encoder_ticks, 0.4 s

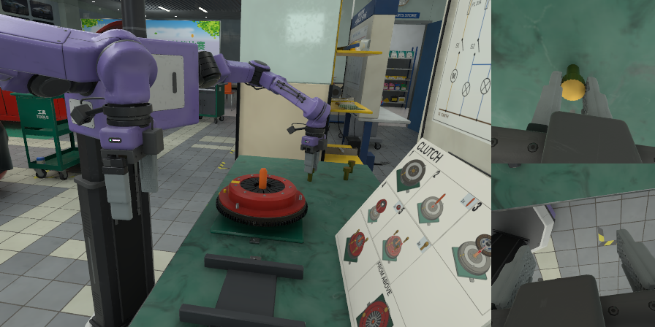R joints 134 71 46 126 -52 -96 48, 410 -280 186, 2 1 -100, 49 -87 0, 94. L joints 123 90 38 110 -73 -85 41, 404 454 49, 0 0 -100, -8 -100 0, 26. Torso joints 762. Base. Camera 823 -564 401, -54 78 -30, 81 58 4
3573,2855,2569,3480,1462,960,2597,94,3445,3076,2475,3294,1221,1084,2509,26,762,0,0,2048

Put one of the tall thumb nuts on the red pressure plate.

3573,2856,2569,3480,1461,960,2596,94,3506,3123,2562,3372,1324,879,2733,16,762,0,0,2048
